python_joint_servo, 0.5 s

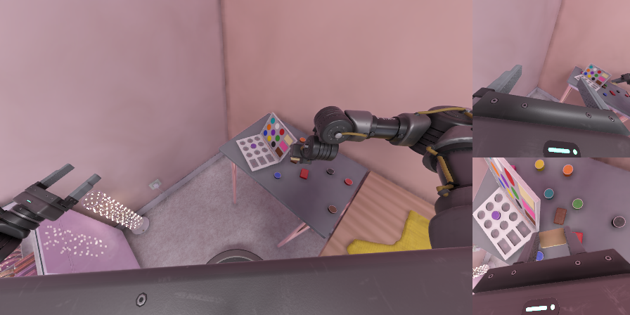R joints 81 43 -94 122 -83 -45 -1, 532 -293 118, 54 -10 -83, -19 -98 -1, 49. L joints -27 30 56 132 -54 9 -116, 391 435 255, 91 -41 -7, -40 -91 9, 110. Torso joints 740. Camera 124 -5 648, 61 -3 -79, -6 -100 0
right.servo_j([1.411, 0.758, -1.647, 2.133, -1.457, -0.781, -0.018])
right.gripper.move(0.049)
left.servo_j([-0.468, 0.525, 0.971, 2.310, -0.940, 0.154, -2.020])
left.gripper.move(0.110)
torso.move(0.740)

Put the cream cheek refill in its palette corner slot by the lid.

right.servo_j([1.675, 0.304, -2.129, 1.984, -1.454, -0.599, 0.756])
right.gripper.move(0.039)
left.servo_j([-0.468, 0.525, 0.971, 2.311, -0.941, 0.154, -2.020])
